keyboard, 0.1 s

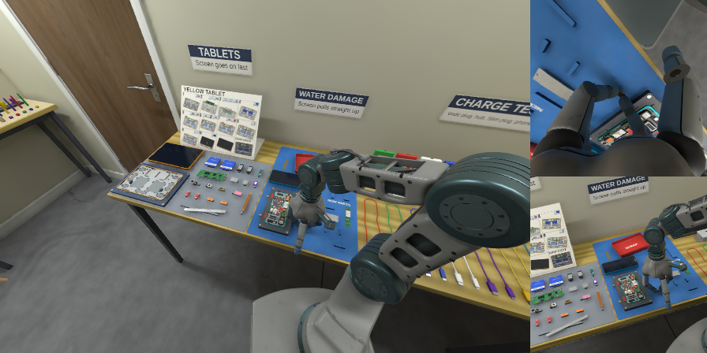R 131 603 352, 0 100 0, -96 0 28, 8, tips 0 -14 158, 98 0 156, 0 13 158, -97 0 156. Base. Camera 633, 0 72 70, 100 0 0

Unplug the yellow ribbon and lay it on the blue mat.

> f3 x8
